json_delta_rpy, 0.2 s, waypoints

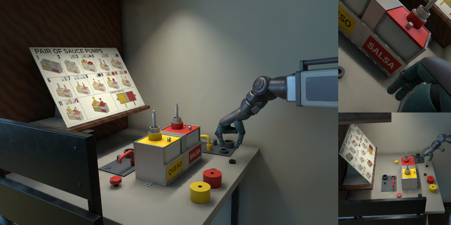R 558 -286 73, 1 -1 -100, 100 -4 1, 35, tips 15 23 122, 24 73 123, 6 73 123, -9 31 78, -19 32 70. Base. Camera 385 603 388, 40 -89 -22, -91 -41 -3

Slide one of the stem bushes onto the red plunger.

{"arm": {"position": {"x": -9.9, "y": -1.9, "z": -20.7}, "rotation": {"roll": 0.1, "pitch": 0.2, "yaw": 1.9}, "thumb": {"thumb_x": 0.1, "thumb_y": 0.0, "thumb_z": 0.0}, "index": {"index_x": 0.0, "index_y": -0.1, "index_z": 0.0}, "middle": {"middle_x": -0.1, "middle_y": -0.8, "middle_z": -0.1}, "ring": {"ring_x": 0.0, "ring_y": 0.6, "ring_z": -1.2}, "little": {"little_x": 0.3, "little_y": 0.2, "little_z": 0.5}}, "base": {"forward": 0.1, "left": 0.0, "turn_left": 0.0}}
